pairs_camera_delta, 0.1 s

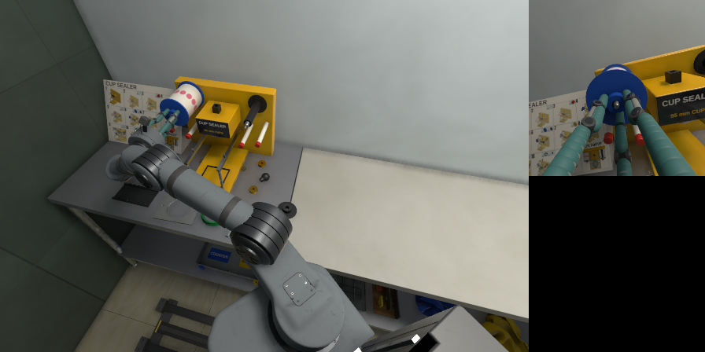R -355 -234 904, 25 -72 65, 84 -17 -51, 33. Base. Head -31 48. Camera 806, 0 -66 -75

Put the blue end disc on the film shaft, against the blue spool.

position x=+1 y=-4 z=+3 rotation rx=+0.0 ry=+0.0 rz=-0.1 grip=-33 | base forward=+0 left=+0 turn_left=+0.0
